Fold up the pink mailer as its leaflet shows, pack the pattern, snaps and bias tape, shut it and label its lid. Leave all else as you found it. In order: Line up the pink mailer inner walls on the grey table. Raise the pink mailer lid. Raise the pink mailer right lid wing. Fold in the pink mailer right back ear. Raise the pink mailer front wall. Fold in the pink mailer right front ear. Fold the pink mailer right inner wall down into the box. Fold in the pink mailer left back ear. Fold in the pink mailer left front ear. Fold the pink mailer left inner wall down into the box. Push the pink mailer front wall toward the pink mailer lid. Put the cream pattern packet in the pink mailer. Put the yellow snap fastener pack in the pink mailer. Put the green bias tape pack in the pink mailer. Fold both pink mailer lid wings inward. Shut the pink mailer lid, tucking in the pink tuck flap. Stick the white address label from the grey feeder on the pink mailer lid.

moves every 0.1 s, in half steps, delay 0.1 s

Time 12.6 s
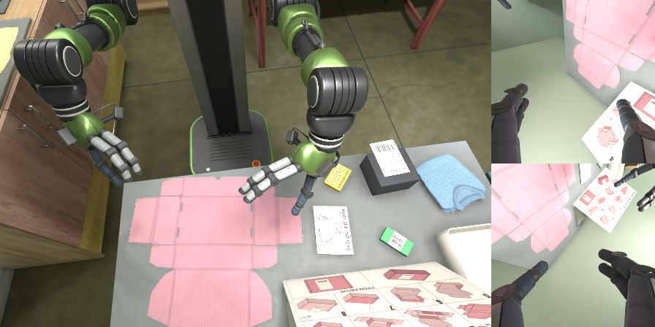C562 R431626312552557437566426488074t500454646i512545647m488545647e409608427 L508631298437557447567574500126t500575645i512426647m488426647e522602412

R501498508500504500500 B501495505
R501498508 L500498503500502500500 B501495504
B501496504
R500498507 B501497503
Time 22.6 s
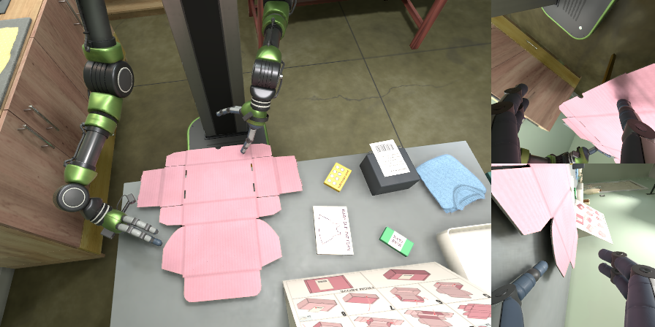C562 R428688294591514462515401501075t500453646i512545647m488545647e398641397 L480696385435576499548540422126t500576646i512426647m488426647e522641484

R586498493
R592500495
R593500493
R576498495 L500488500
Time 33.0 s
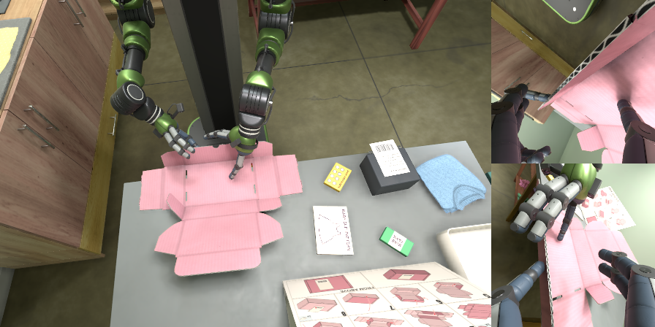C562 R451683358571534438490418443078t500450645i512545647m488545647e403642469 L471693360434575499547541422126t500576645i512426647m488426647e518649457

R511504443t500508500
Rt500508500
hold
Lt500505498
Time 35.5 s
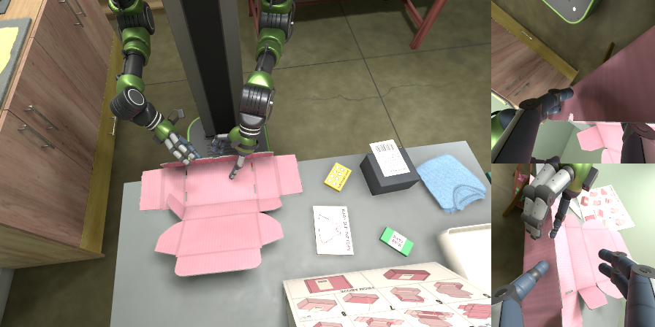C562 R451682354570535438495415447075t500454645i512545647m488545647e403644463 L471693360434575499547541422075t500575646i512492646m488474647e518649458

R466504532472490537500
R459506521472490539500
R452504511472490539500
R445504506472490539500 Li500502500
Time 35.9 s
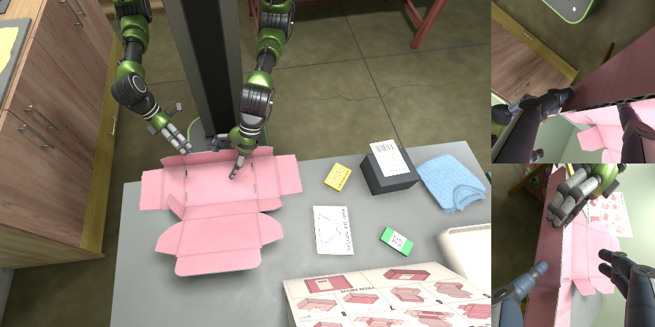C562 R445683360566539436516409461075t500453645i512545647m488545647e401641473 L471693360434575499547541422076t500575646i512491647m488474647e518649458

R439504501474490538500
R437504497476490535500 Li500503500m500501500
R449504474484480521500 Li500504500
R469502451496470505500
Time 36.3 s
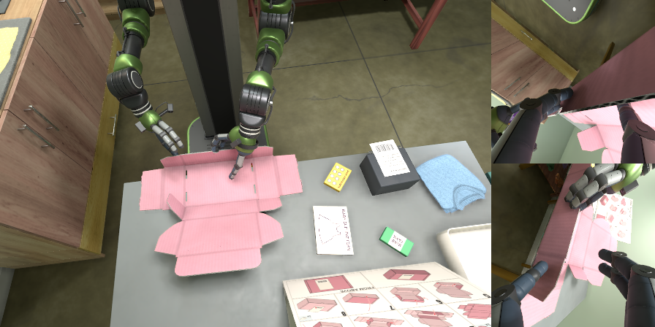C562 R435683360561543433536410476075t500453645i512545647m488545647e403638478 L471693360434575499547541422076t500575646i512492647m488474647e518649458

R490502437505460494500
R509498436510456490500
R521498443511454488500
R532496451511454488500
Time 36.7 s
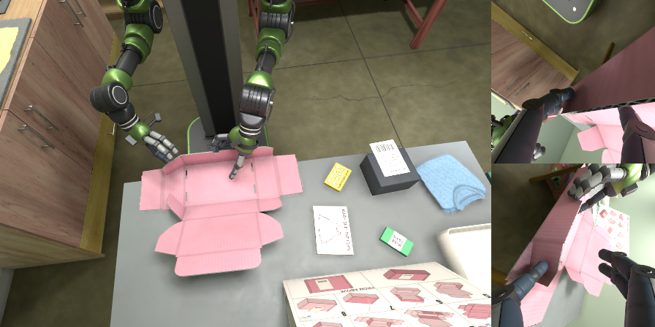C562 R434683352575542449539410483075t500453645i512545647m488545647e410644465 L471693360434575499547541422075t500575646i512493648m488474647e518649458

R540498460513454487500t500501500
R547498468511454486500
R551498479511454486500
R553500490510454487500
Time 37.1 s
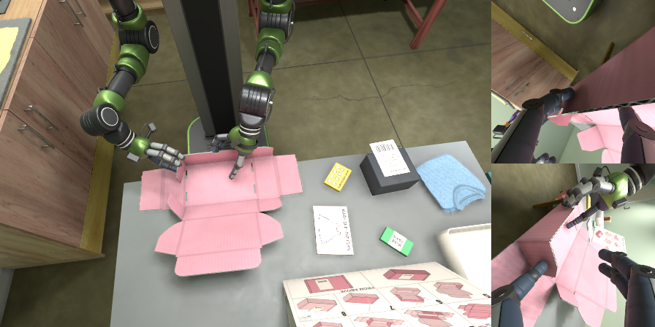C562 R440683347588539472536408486076t500453645i512545647m488545647e408648447 L471693360434575499547541422075t500575646i512493648m488474647e518649458

R553500503511454488500t500502500
R550500513511456488500
R544502521511460488500
R539502528507466490500
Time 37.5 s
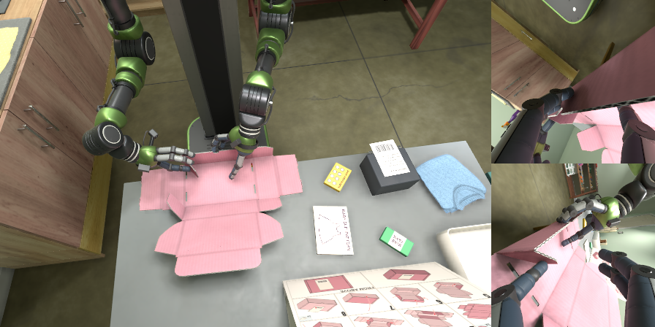C562 R448683348594533497533406490075t500453645i512545647m488545647e406649434 L471693360434575499547541422075t500575646i512493648m488474647e518648458

R531504531505478494500
R524502531
hold
R508500509
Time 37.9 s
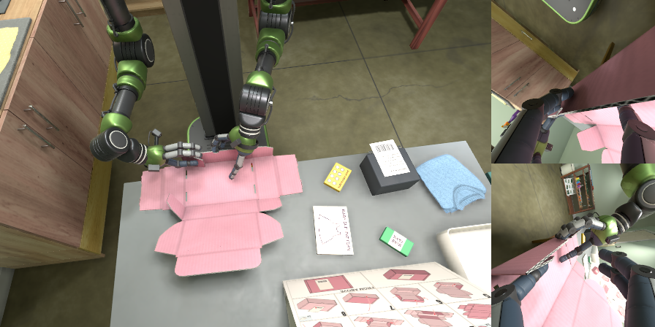C562 R453683353595530510531405491074t500454645i512545647m488545647e406649431 L471693360434575499547541422075t500575646i512493648m488474647e518648458

R507492485
R507482465
R498460446
R483444439t500500501
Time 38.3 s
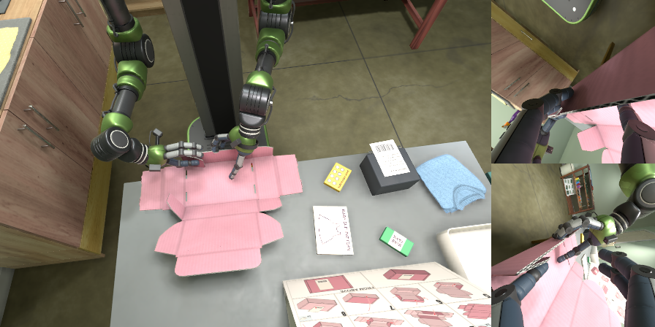C562 R454681351595530510531405491074t500454645i512545647m488545647e406649431 L471693360434575499547541422075t500575646i512492648m488474647e518649458

R454440448496498502500
R429450461492496504500t500499500
R409468478485492506500
R401484488481490508500
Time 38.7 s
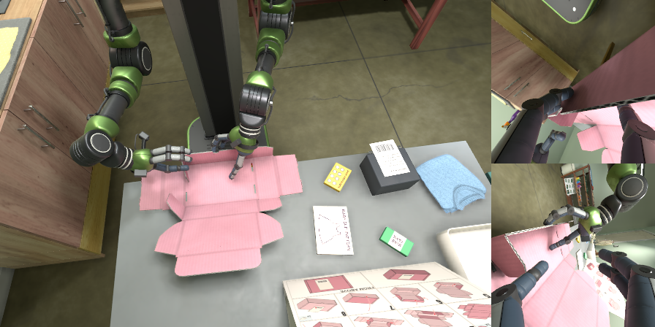C562 R446672343594531510532405494074t500454646i512545647m488545647e406648422 L471693360434575499547541422075t500575646i512492648m488474647e518648458

R425494496484492505500
R458500498
hold
hold
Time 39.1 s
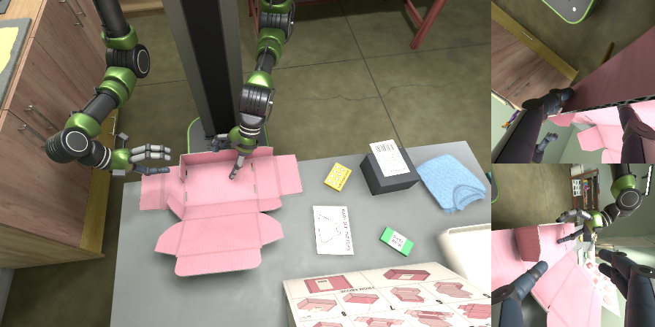C562 R435671343593534511534406503075t500453646i512545647m488545647e404648421 L471693360434575499547541422075t500575646i512492648m488474647e518649458

hold
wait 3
R505500496
hold
hold
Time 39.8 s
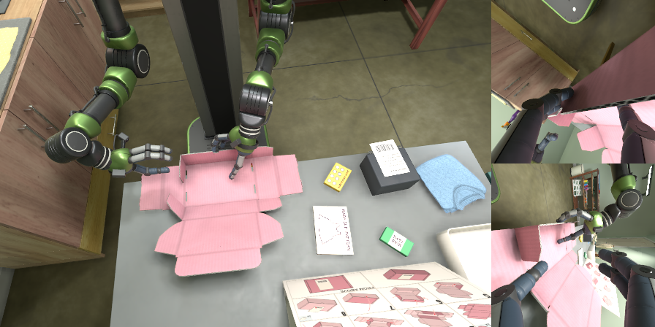C562 R435671343593535511534406503075t500453646i512545647m488545647e404648421 L471693360434575499547541422075t500575646i512492648m488474647e518649458

R502502497
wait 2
R470518510490502500500
R439534521481506498500
R410548532472508497500
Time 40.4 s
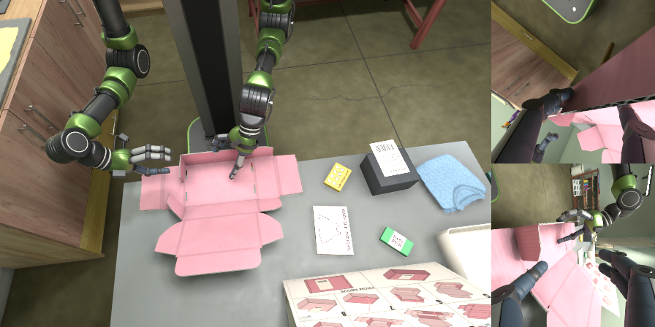C562 R434671343593535511534406504075t500453646i512545647m488545647e404648421 L471693360434575499547541422075t500575646i512492648m488474647e518648458

R402552536469508494500
R400554535469508494500
R402554533468508496500
R402554533468508496500
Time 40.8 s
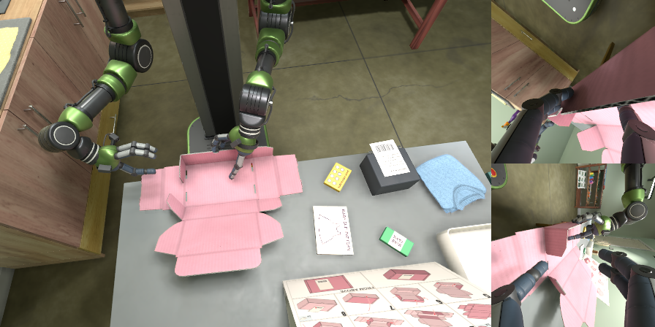C562 R419679348595533502532407518075t500453646i512545647m488545647e404649430 L471693360434575499547541422075t500575646i512493648m488474647e518649458

R406558534470508497500
R429568527
R457580517488502499500
R487578507
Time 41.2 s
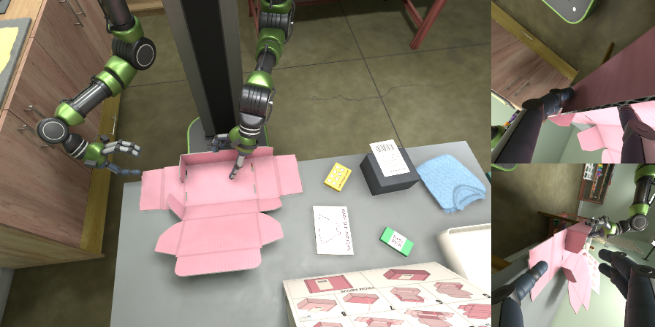C562 R404688353595530492530410532075t500453646i512545647m488545647e405649433 L471693360434575499547541422075t500575646i512493648m488474647e518649458

R508570503499500502500
R534546501
R556524502
R560496501
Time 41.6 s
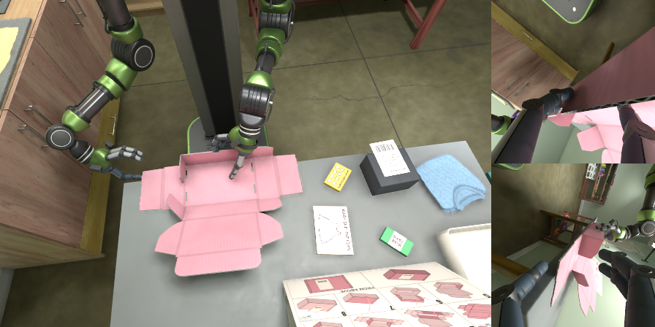C562 R403700354595529492530411534075t500453646i512545647m488545647e405649432 L471693360434575499547541422075t500575646i512493648m488474647e518648458

R551472499500500500500
R532444497496494495500
R520424497491488488500
R517414498485482481500
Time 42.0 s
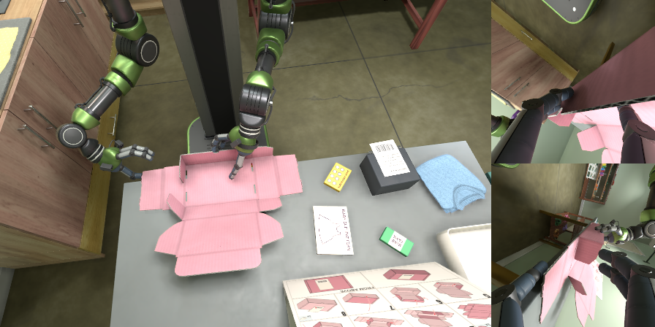C562 R411697355595529492530411534075t500453646i512545647m488545647e408649437 L471693360434575499547541422075t500575646i512493648m488474647e518649458

R526414499481476475500
R543424500479474471500
R559438502477472470500t500501500
R573462503477472470500
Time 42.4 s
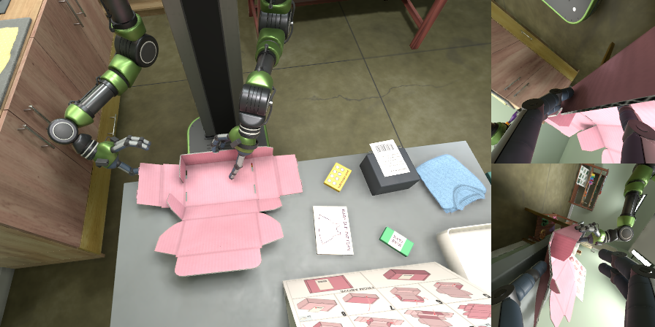C562 R415683355598518501515412545076t500452645i512545647m488545647e407649435 L471693360434575499547541422075t500575646i512493648m488474647e518649458

R583486503479474471500t500502500
R586518503481476473500
R582538498484480478500
R563540477487486487500
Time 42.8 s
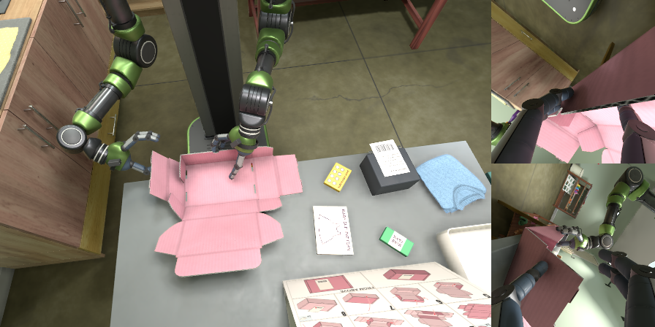C562 R427679356599503515494417556075t500454645i512545647m488545647e406649435 L471693360434575499547541422075t500575646i512493648m488474647e518649458

R541528453488492499500
R524516433490496507500
R515510421490498510500
R515510418492498511500t500497501
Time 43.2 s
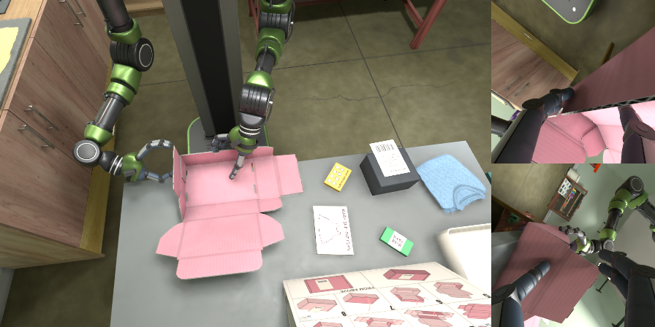C562 R434684351598500521487422561072t500456645i512545647m488545647e404649429 L471693360434575499547541422075t500576645i512493648m488474647e518649458

R515510418492498511500t500496501
R515510418489498512500
R515512421489498512500t500495500
R515516421483494512500
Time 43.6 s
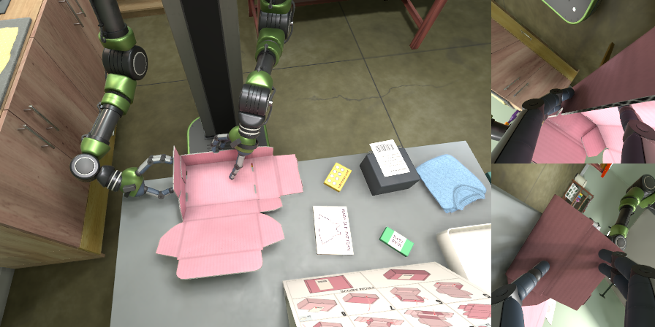C562 R436686338597507522490425565073t500455646i512545647m488545647e402648418 L471693360434575499548541422075t500576645i512493648m488474647e518648458

R512522421477490513500
R511526423472488514500t500497500
R510526424470486513500
R515524434474480511500t500501500m500499500
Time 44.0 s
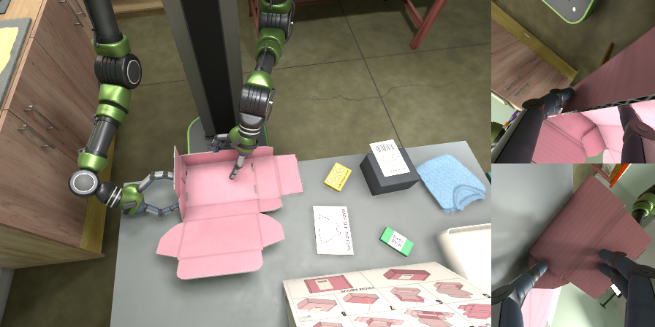C562 R438689326595516526492432573077t500452646i512545647m488546647e400645406 L471693360434575499548541422075t500576645i512493648m488474647e518648458

R523518447481472508500t500502500
R530506470494468505500m500498500
R533492490506470502500m500497500
R525476507524478498500m500495500
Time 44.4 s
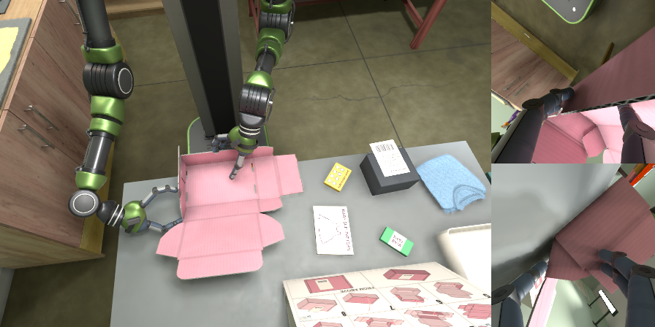C562 R440692317590523536484440579078t500453646i512545647m488549646e399638390 L471693360434575499548541422075t500576645i512493648m488474647e518648458

R515466519537490498500t500505500i500496500
R509466537539508502500t500512499i500491499m500491500
R508472552531522509500t500517498i500487499m500489500
R513484553514534511500t500511499i500493499m500494500
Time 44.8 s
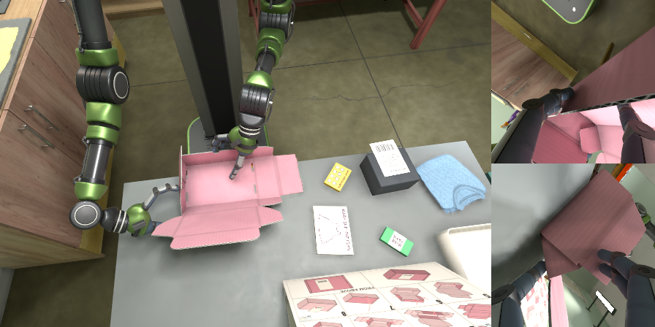C562 R443688319587516547477430567072t500454645i512542647m488545646e400635385 L471693360434575499548541422075t500575646i512493648m488474647e518648458

R517492543497540510500t500511499i500493500m500493500
R522500534486542509500t500507500
R525504529478542509500t500506500i500498501m500497500
R529508527473538512500t500504500i500500501m500501500
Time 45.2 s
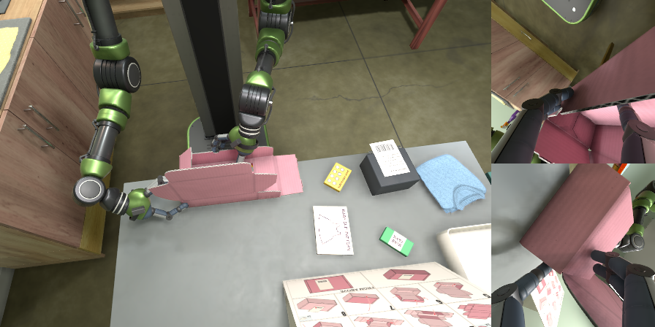C562 R444686325594520529494427568056t500461645i512533645m488536646e402644404 L471693360435576499548540422075t500575646i512492648m488474647e518648458

R528512526469532517500i500501501
R527514523467528523500t500502500
R523514520471526525500m500502500
R513512515479530527500
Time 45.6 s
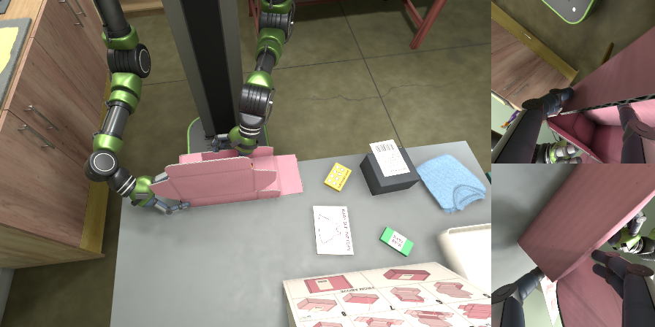C562 R448687327595531507514440579059t500460645i512535646m488536646e405648422 L471693360434575499548541422075t500575646i512492648m488474647e518648458

R503510510488536526500t500503500
R494508505495540526500i500499500
R489508502501544526500m500501501
R486506502503546525500t500504500i500499500
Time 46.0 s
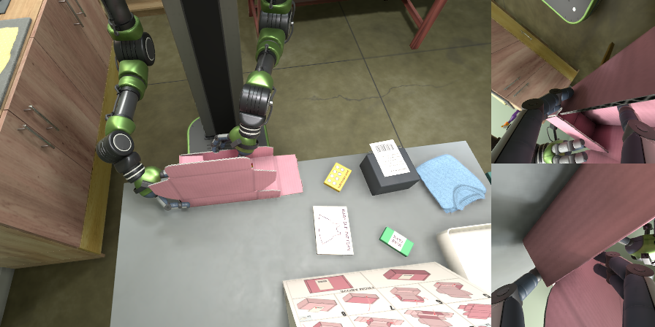C562 R449688327589544487536452580061t500458645i512536647m488537646e406649435 L471693360434575499547541422075t500575646i512492648m488474647e518648458

R486504502506546525500i500499500
R490502507513540525500
R490500513522536527500
R494498518531532526500 Li500499498
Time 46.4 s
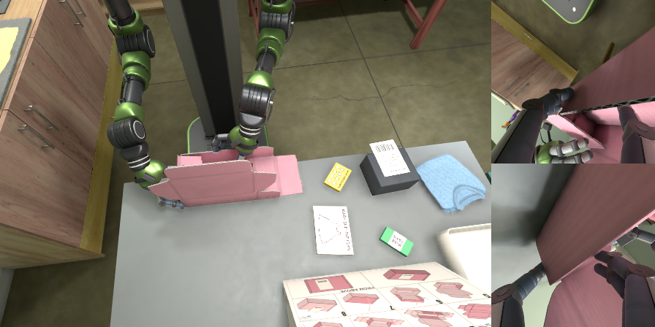C562 R447689327577556469559457568064t500457646i512539647m488539647e405649441 L471693360434575499547541422075t500575646i512492648m488474647e518648458

R494498521535530527500t500505500 Li500498497m500499500
R496498522538530526500 Li500497498
R497498520539530525500 Li500500497
R496498522539530525500 L499526504i500504498m500503499
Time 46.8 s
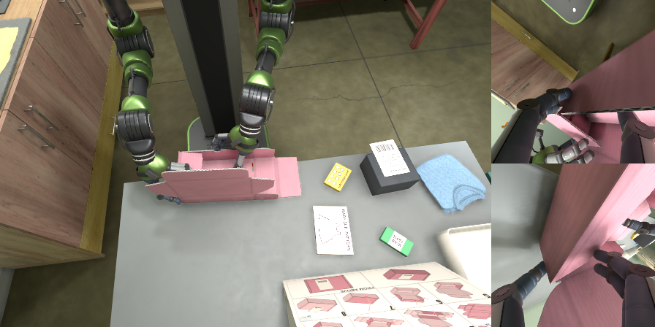C562 R447689329563571469574456551065t500456646i512538647m488538647e405649438 L472693360434575499547541422075t500572647i512489646m488472647e518648458

R499498522537528524500 Li500508498m500507498
R498498519529520517500
R498500516 Li500506501m500507500
R497502513511508506500 Li500510501m500512499
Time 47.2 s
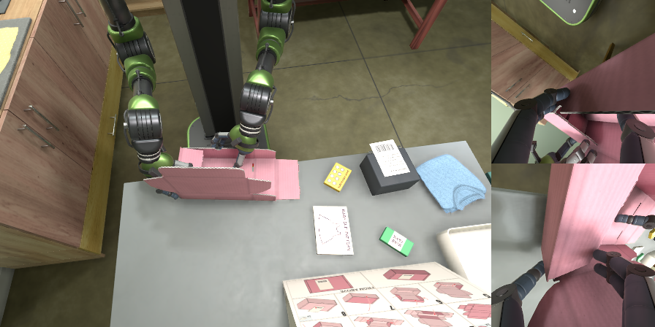C562 R446689331550583475585458533067t500453646i512537647m488538647e407649431 L472693361434575500546540421076t500571647i512487646m488468647e518648459

R496502512 Li500510501m500517498
Li500512499m500519497
Li500513497
R495502514501500498500
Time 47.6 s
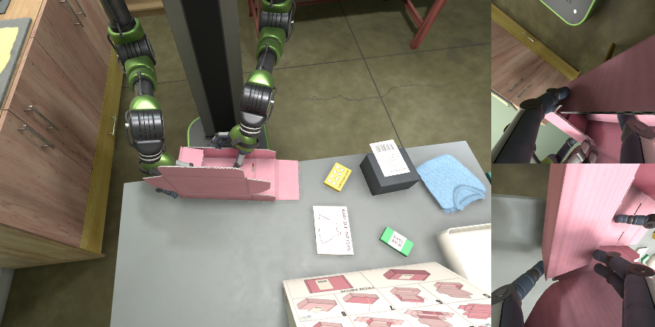C562 R446689331548584477586459531068t500453646i512537647m488538647e407649430 L472693361434575501545541421077t500572647i512487650m488469648e518648459

R491502518493490492500
R487502523485480486500
R485502526483474482500
R486502522484478485500 L500526497518496503500
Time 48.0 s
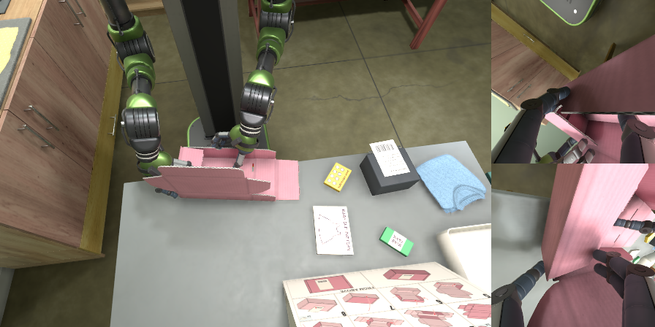C562 R446688332554580476581457540068t500453646i512537647m488538647e406649433 L472693361434575501545541421077t500572647i512488650m488469648e518648459

R490504513490486490500 L502528501518500503500
R494504505 L505528504518506503500
R496504499498500499500 L505528506518508503500
R496504495500500500500 L507528508518512503500
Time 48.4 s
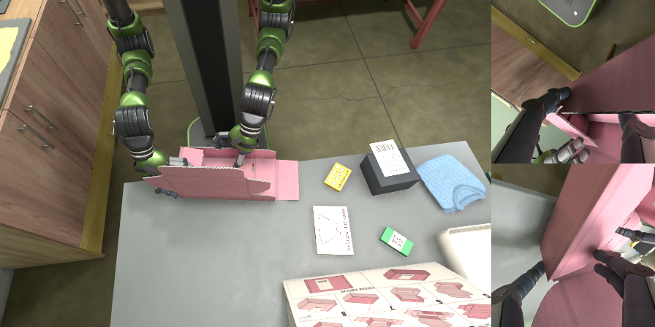C562 R445688333562575476574456551067t500454646i512538647m488538647e405649439 L472693362434575503543541419076t500573646i512489650m488472648e518648458

R498502493 L507528510518514503500i500511497m500515496
R499502492 L507528510516512505500m500515497
R499500494500502500500 Li500510498m500514497
Li500509498
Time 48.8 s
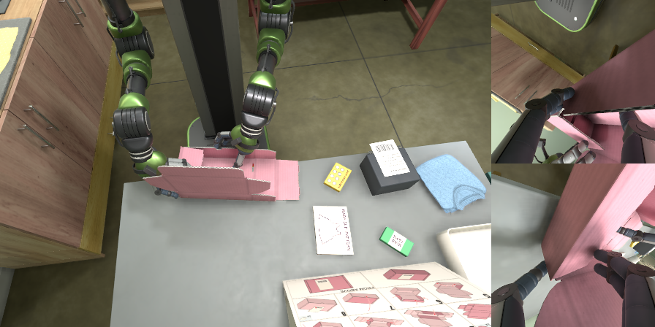C562 R444689333562575477573456552063t500458646i512539647m488538647e405649438 L472693363435576508537541417072t500576645i512494649m488479647e518649457

L504528505i500510497
L504528505518500503500
hold
Rt500502500i500498500
R500502497t500501500i500499500 L504528505518500503500
R497502498t500499500i500501500m500501500 L505530506515500504500
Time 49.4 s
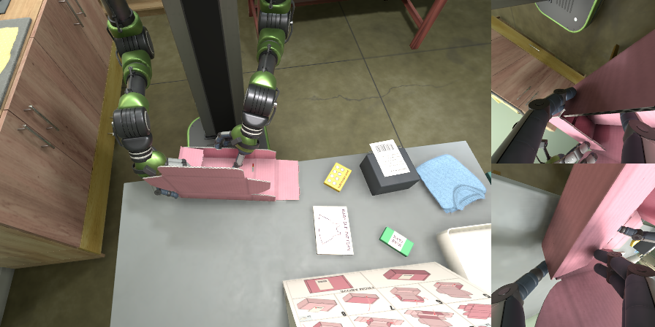C562 R444688332562575476573456552063t500459646i512539647m488538647e405649438 L473693363435575508536541416071t500577645i512496650m488481647e518649457

Rt500498500i500502500m500503500 L505530506515502504500
R494504498t500496500i500504500m500504500 L505530506513502503500
R496504499501504506500t500495500i500504500m500505500 L505530506515504504500
R494504498501510508500t500493500i500508500m500507500 L505530506513502503500
